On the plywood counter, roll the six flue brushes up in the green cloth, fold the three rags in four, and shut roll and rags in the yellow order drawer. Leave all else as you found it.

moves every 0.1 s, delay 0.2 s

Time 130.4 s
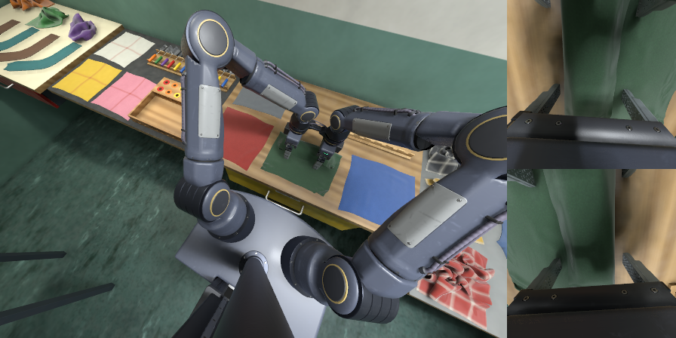C567 R571659336500600500543500590105e590548281 L543659348500600500457500410105e478555344 E530566

R503499504 L503500505
R503500505500500500495 L503499506500500500495
R502500505 L503499506
R502499505501500500495 L502499505500500500495
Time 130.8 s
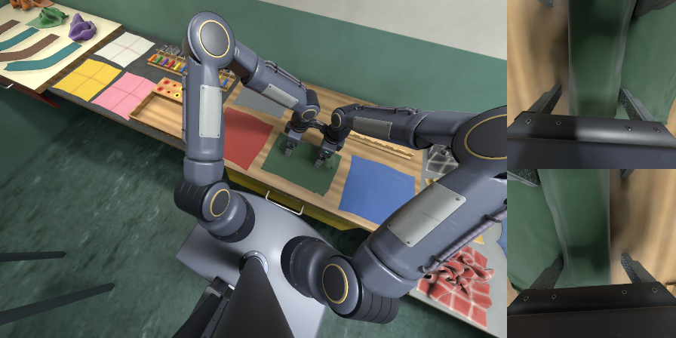C567 R572659338500600500543500590095e590549282 L544659350500600500457500410095e479556345 E530566

R501499502 L501499503
R500499500500500500495 L500499501500500500495
hold
R500499499500500500495 L500500499500500500495
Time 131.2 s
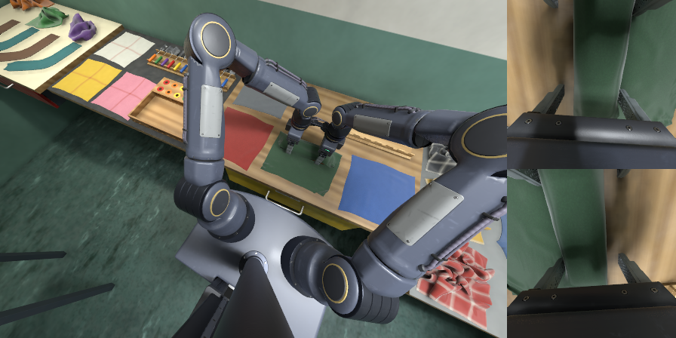C567 R573659340500600500543500590085e590549282 L545658352500600500457500410085e479556346 E530566

hold
R500500499500500500495 L500499499501500500495
hold
R500499499500500500495 L500499499500500500495
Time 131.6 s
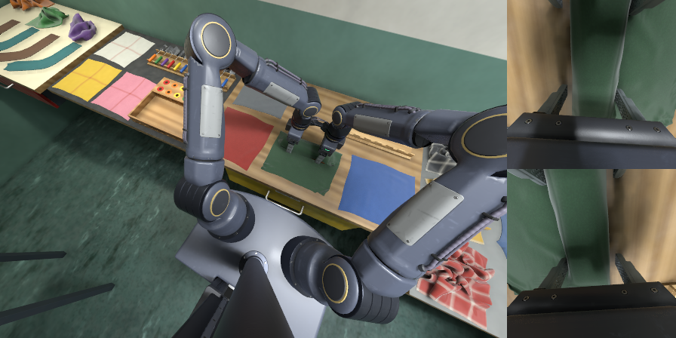C567 R573659340500600500543500590075e590549282 L545659352500600500457500410075e479556346 E530566

hold
R500499500500500500495 L500500499500500500495
hold
R499500499500500500495 L499499499500500500495
